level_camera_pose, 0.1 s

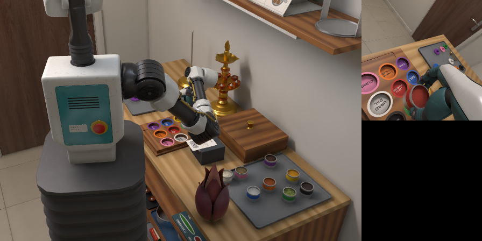R 34 996 1569, 0 100 0, -77 0 63, 43, tips 16 17 125, 23 75 125, 5 74 125, -10 43 55, -22 42 51. Base. Camera 1924, 1 56 83, 100 -2 0
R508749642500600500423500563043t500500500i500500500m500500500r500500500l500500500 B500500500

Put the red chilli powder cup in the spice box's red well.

R500755643500600500423500564028t502523495i499489498m500489497
